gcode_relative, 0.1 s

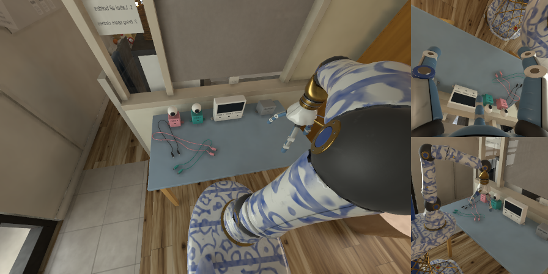R 323 -209 354, 0 0 -100, 0 100 0, 142, tips 0 -82 147, 71 41 147, -71 41 147. Base. Camera 14 143 787, 60 -5 -80, -9 -100 0

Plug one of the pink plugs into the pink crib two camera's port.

M100 (base) 8.4 -16.3 1.3
